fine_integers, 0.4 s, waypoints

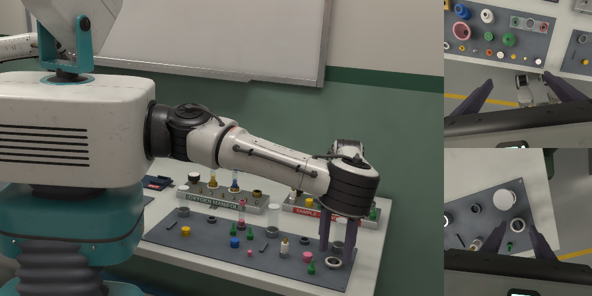R 228 -573 803, 0 0 -100, -68 -73 0, 58. L 366 142 1008, 0 0 -100, 0 -100 0, 128. Base. Camera -821 -373 1435, 94 8 -34, 9 -100 3
22788,-57282,80300,-29203,11558,14,5770,36636,14153,100765,31410,6,-7,12800,0,0,0

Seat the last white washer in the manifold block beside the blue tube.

22776,-57182,78455,-29225,11555,19,5770,36615,14148,100778,31413,2,-2,12800,-13,0,-1
